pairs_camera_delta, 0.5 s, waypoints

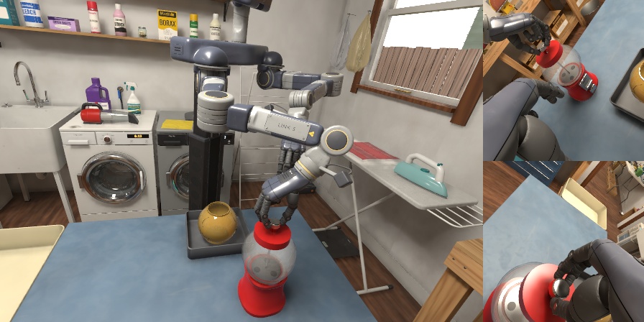R 81 148 591, -9 90 43, -99 -2 -15, 21, tips 14 28 124, 24 65 125, 5 64 125, -10 43 56, -22 42 51. L 142 22 815, -9 90 43, 24 -40 89, 96, tips 15 13 123, 24 -106 124, 6 -106 125, -10 -40 66, -21 -39 60. Base. Camera 1468, 9 -90 -43

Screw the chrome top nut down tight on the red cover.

R: position x=+0 y=+0 z=-1 rotation rx=+0.4 ry=+1.0 rz=+0.5 grip=+5 thumb thumb_x=+0 thumb_y=-3 thumb_z=+0 index index_x=+0 index_y=+3 index_z=+0 middle middle_x=+0 middle_y=+3 middle_z=+0 ring ring_x=+1 ring_y=-1 ring_z=+0 little little_x=+1 little_y=-1 little_z=+2 | L: position x=+0 y=+1 z=-1 rotation rx=-0.2 ry=-0.4 rz=-0.1 thumb thumb_x=+0 thumb_y=+0 thumb_z=+0 index index_x=+0 index_y=-1 index_z=+0 middle middle_x=+0 middle_y=-1 middle_z=+0 ring ring_x=+0 ring_y=+0 ring_z=+0 little little_x=+0 little_y=+0 little_z=-1 | base forward=+0 left=+0 turn_left=+0.0
